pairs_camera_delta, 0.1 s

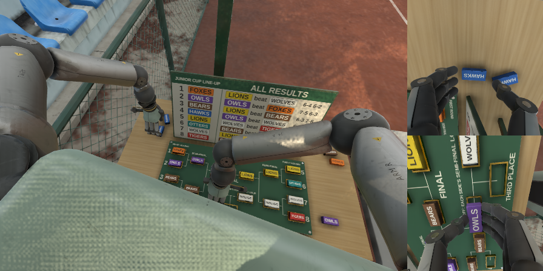R 57 227 719, -1 50 87, -18 85 -49, 20, tips 0 -19 144, 23 18 147, 0 18 146, -23 19 146. L -227 -49 878, 0 49 87, 20 -85 48, 64, tips 0 42 145, 23 -40 147, 0 -40 147, -23 -40 147. Base. Head 20 60. Camera 798, 0 -49 -87

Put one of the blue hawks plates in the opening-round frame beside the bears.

R: position x=+0 y=+1 z=+2 rotation rx=-0.5 ry=+0.2 rz=-0.1 grip=-15 thumb thumb_x=+0 thumb_y=+21 thumb_z=-9 index index_x=+0 index_y=-14 index_z=-5 middle middle_x=+0 middle_y=-13 middle_z=-5 ring ring_x=+0 ring_y=-13 ring_z=-4 | L: position x=+0 y=+3 z=+3 grip=+1 thumb thumb_x=+0 thumb_y=+0 thumb_z=+0 index index_x=+0 index_y=+0 index_z=+0 middle middle_x=+0 middle_y=-1 middle_z=+0 ring ring_x=+0 ring_y=+0 ring_z=+0 | base forward=+0 left=+0 turn_left=+0.0 | head pan=-0.1 tilt=-0.1
